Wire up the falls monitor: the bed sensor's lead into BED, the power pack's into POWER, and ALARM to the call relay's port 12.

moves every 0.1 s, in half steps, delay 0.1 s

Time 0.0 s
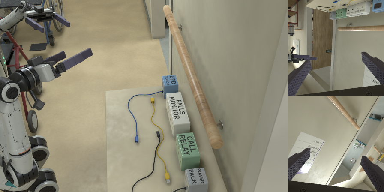C540 R440640473558510581422537551128e395707407 L392673583570507429568521570128e281708637

hold
B504500496
B515500485
B529499471
B543498458
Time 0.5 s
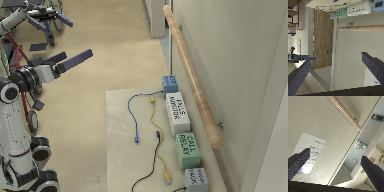C540 R442639470560509579424537554128e395707407 L397673582568507427570521568128e286708639

R504502499 L504502499 B552498449
R502502498 B558497443
L502500500 B560497441
L502500498 B558497442
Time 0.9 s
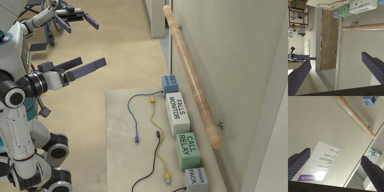C540 R456640458572510569433537565128e399707403 L430673576556507417580521556128e325708649

B551497448
B541498458
B529499471
B515500485
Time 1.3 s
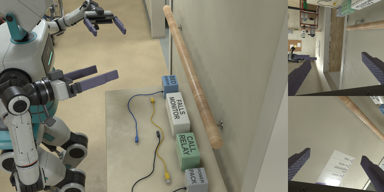C540 R468640445581510557443537574128e403708399 L458673565543507410588521544128e369708653

R498498502 L496498503
hold
hold
hold
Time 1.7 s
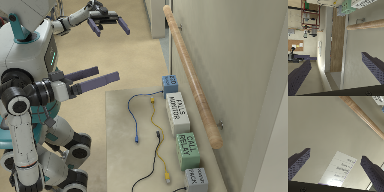C540 R468640444582510556445537575128e403707398 L460673564542507409588521542128e376708653

hold
hold
R499488504503492506460 L509508503493500505460
R497474507506484511460 L519518505484498511460
R495462509511478514460 L527526505474498515460
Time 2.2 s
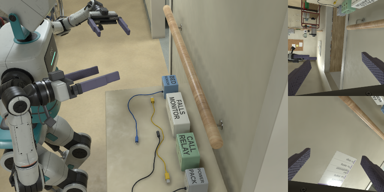C540 R468639444581511558442535574128e403706397 L461673564542506409588523542128e375709653

R493454509515476516500 L531532505470498517500
R495448507521476517500 L535534502469496520500
R496444503525478516460 L532536499469496520460
R502448500527480514460 L530536495469496520460
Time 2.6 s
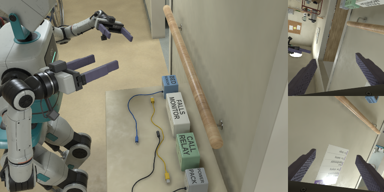C540 R467629446568513573426519565089e401693392 L468680565544492410583542537088e375720646

R508454501531482513461 L530536495467494520460
R519462503533486513500 L527534491469494520460
R526470508534488510500 L527532489469492520460
R531480513534490510500 L527530489471492521469
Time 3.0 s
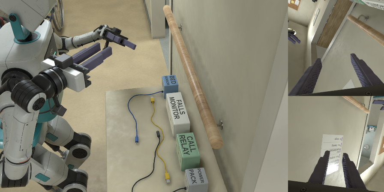C540 R469619446556503583417497556032e400686390 L474688563549477416574561526063e373731636

R538488518535490512500 L527530489471490523500
R543494525535490512500 L526530487474490525500
R545500529537494512500 L526530485474490527500
R546506533537496512500 L526532485476490528500
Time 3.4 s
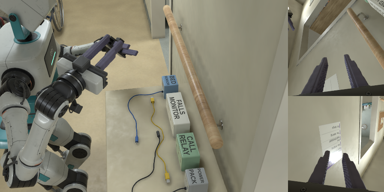C540 R477616450549486586414476545032e405691392 L480694561559468426561578516032e370737628

R546512533535496514500 L524532484479490530500
R548518530533498515500 L523532482479490530500
R547522526533500515500 L523534478479492530500
R544526523535502516500 L524536472481494532500
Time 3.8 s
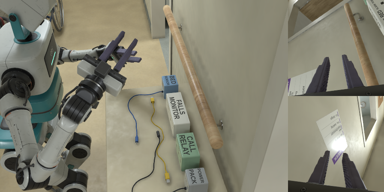C540 R487619457549469581417456534032e410700397 L486701557571470436542591504032e369739626

R542532521534504519500 L523540468483494533500
R541536517532506519500 L520544464484494535500
R540542511531506517500 L520546460486494535500
R538548508532508519500 L519548456490496536500
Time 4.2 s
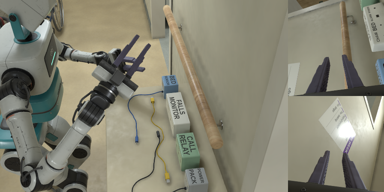C540 R496625462556457570425438522032e408709400 L491710550580480444518598492032e376735632

R538554506532510521500 L519550454492496538500
R535562504530510521500 L516548453496496537500
R537570504528510522500 L514546449499498539500
R535578504526510524500 L511538447500500538500
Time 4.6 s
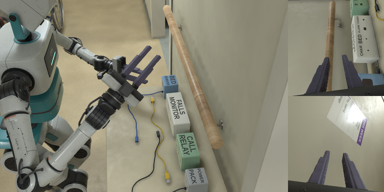C540 R505637464568451555436424510032e403713401 L495720540585499448492599485032e392728635

R534582506525510526500 L506532450503500540500
R532586509523510529500 L500526451505502540500
R532590509519510529500 L496522454505502540500
R530590509516508532500 L493518457504502538500
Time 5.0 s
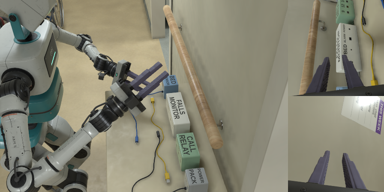C540 R512655466580457541453412498032e400707396 L496727529582524448464592486032e409722631

R530586511514508534500 L491514457504502538500
R526580512510506537500 L489512459505502540500
R524576512506506537500 L487512462505502540500
R522568510504504538500 L485510460504502538500
